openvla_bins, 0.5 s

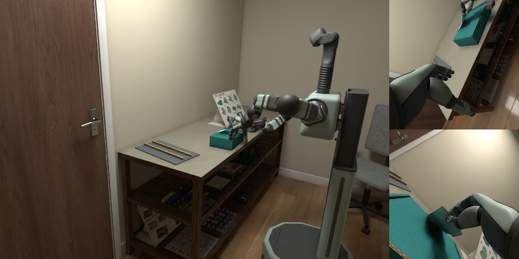R 244 -25 1823, -70 50 50, -57 -82 3, 0, tips 12 33 104, 17 43 106, 4 42 103, -10 39 102. L 242 59 1433, -1 96 29, 59 24 -77, 81, tips 12 11 103, 18 -89 104, 3 -89 105, -11 -90 102. Base. Camera 1413, 2 -96 -29

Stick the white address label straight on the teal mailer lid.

141 143 126 129 123 129 0 128 128 128 128 128 128 128 128 128 128 128 128 128 128 128 128 128 128 255 128 128 128 128 128 128 128 128 128 128 128 128 128 128 128
